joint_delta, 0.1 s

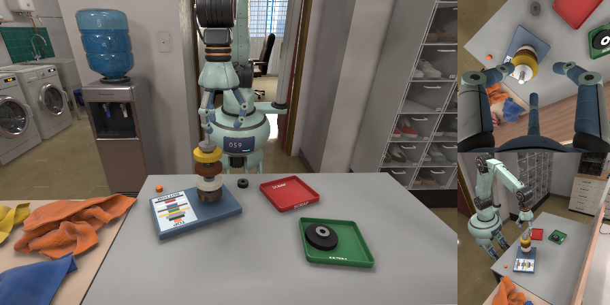R joints 9 14 93 2 64 -37, 474 -77 268, 1 0 -100, 89 45 1, 71, tips 0 -44 146, 37 22 147, -37 22 146. Torso joints 262. Base. Camera 1043 -61 480, -89 1 -46, 1 100 0

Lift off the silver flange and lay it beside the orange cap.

R527507478504516542501t500500500i500500500m499501500 B500500500
